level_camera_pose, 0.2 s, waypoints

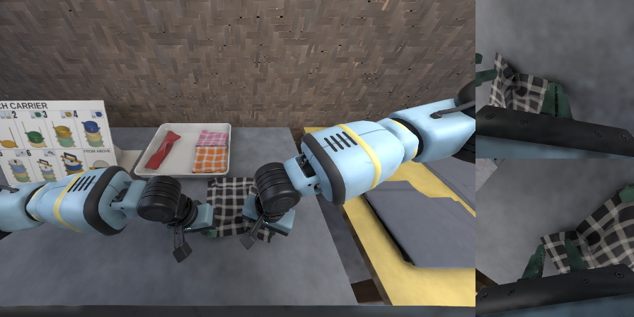R 70 456 167, 0 100 0, -92 0 40, 36. L -76 477 166, 38 93 1, -93 38 0, 2. Base. Head 0 46. Camera 1305, 0 72 70, 100 0 0
R517614292500600500408500540036 L481619292538593501407538500002 B500500500 E500500

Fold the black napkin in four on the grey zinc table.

R518618291500600500406500534035 L481619292538593501407538500005
